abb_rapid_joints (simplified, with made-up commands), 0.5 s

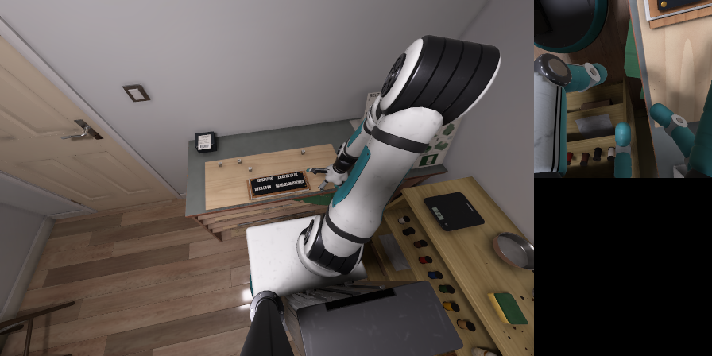R joints 34 23 137 2 21 30, 354 -192 979, 0 1 -100, 40 -91 -1, 59, tips 0 -38 146, 113 -36 129, 22 30 146, -22 31 146, -113 -37 129. Torso joints 819. Base. Head -10 60. Camera 7 174 1749, 49 -9 -87, -17 -98 0
MoveAbsJ [33.7,23.0,136.6,2.2,20.6,30.4], v10, fine, tool0;
g_MoveTo 59.5;
Set_thumb [0.0,-37.9,146.3];
Set_index [112.9,-36.4,129.1];
Set_middle [22.1,30.5,146.2];
Set_ring [-22.0,30.5,146.1];
Set_little [-112.7,-36.9,129.3];
Set_torso [819.3];
Set_base [0.0,0.0,0.0];
Set_head [-10.0,59.9];

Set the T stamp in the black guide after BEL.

MoveAbsJ [38.9,23.9,134.8,0.8,21.3,32.0], v80, fine, tool0;
g_MoveTo 59.7;
Set_thumb [0.0,-37.2,146.1];
Set_index [112.2,-36.6,130.1];
Set_middle [22.2,30.1,146.2];
Set_ring [-22.1,30.6,146.0];
Set_little [-112.9,-37.1,129.2];
Set_base [-0.1,0.0,0.0];
Set_head [-10.1,60.0];
